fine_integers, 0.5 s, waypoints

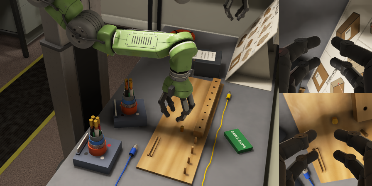R 424 -103 898, 0 0 -100, 100 -1 0, 24, tips 19 -20 147, 18 20 146, -18 20 146, -18 -20 146. L 354 574 978, 0 0 -100, 82 58 0, 15, tips 18 16 147, 18 -15 147, -18 -15 147, -18 15 147. Base. Camera 794 -866 1626, -45 66 -61, 83 56 0
42355,-10264,89824,22282,22135,-68,2403,1852,-1974,14712,1842,2029,14634,-1842,2000,14643,-1842,-1956,14639,35398,57406,97807,-14459,-27867,55,1497,1842,1553,14661,1842,-1543,14678,-1842,-1544,14678,-1842,1543,14678,0,0,0

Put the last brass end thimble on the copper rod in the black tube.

43754,-9930,86936,25772,18001,-89,2417,1853,-1983,14710,1842,2014,14619,-1842,2010,14638,-1842,-1915,14629,35392,57394,97800,-14458,-27868,57,1521,1842,1619,14591,1842,-1574,14688,-1842,-1574,14688,-1842,1573,14688,-12,-14,-1
